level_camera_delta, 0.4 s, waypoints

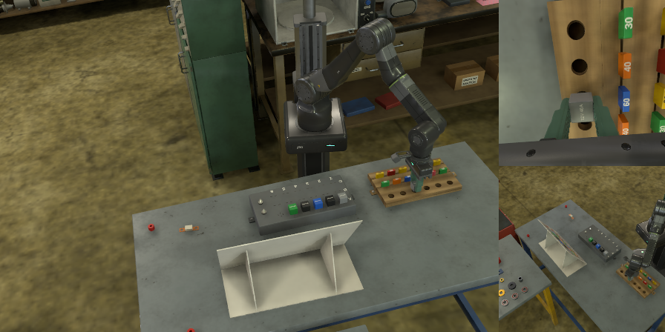R 468 1357 1445, 0 100 0, -22 0 98, 27. Base. Camera 1406, -6 64 76, 100 9 0

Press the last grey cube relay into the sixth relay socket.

R471437495500500500473 B500500500
